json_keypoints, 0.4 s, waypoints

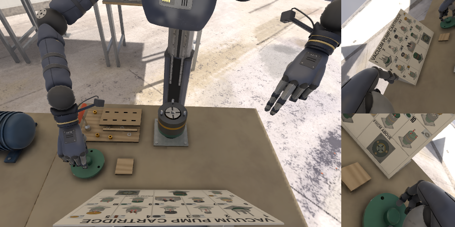R 625 -174 891, -1 0 -100, 86 51 -1, 26, tips 15 18 124, 15 75 125, 6 43 74, -10 40 66, -21 39 60. L 422 370 1150, 0 0 -100, -91 42 0, 96, tips 15 12 123, 23 -105 125, 7 -106 126, -10 -40 66, -21 -39 60. Base. Camera 864 145 1490, -65 -11 -75, -23 97 6
{"right": {"points": [625.8, -174.1, 1011.3, 605.1, -186.1, 891.5, 645.0, -162.6, 891.2], "thumb": [15.0, 18.1, 124.3], "index": [14.9, 75.3, 125.4], "middle": [6.0, 43.4, 74.4], "ring": [-9.8, 40.1, 66.4], "little": [-21.2, 39.3, 60.2]}, "left": {"points": [421.8, 369.4, 1269.8, 369.2, 394.3, 1149.9, 474.4, 345.3, 1149.6], "thumb": [14.9, 12.2, 123.0], "index": [23.1, -105.1, 124.5], "middle": [6.6, -106.0, 125.6], "ring": [-9.7, -39.9, 65.7], "little": [-21.4, -39.2, 59.7]}, "base": [0.0, 0.0, 0.000]}

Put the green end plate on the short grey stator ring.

{"right": {"points": [625.6, -173.6, 999.3, 605.4, -185.5, 879.4, 644.9, -162.2, 879.2], "thumb": [15.1, 17.9, 124.3], "index": [14.5, 75.0, 125.3], "middle": [6.0, 43.3, 75.0], "ring": [-9.8, 40.1, 66.5], "little": [-21.0, 39.3, 60.2]}, "left": {"points": [421.7, 369.4, 1269.8, 369.1, 394.4, 1149.9, 474.3, 345.4, 1149.7], "thumb": [14.8, 12.3, 123.1], "index": [23.2, -105.9, 124.5], "ring": [-9.7, -39.8, 65.7], "little": [-21.5, -39.5, 59.1]}}
